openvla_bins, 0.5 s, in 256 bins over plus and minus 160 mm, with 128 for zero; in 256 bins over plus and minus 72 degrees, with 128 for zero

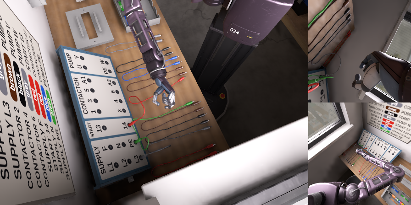R 28 20 807, -33 94 -4, 94 33 -2, 11, tips 14 23 90, 14 56 91, 5 36 62, -8 34 56, -18 32 50. Base. Camera 958, 4 -34 -94

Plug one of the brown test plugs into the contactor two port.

123 102 147 136 177 147 33 128 128 128 128 128 128 128 128 128 128 128 128 128 128 128 128 128 128
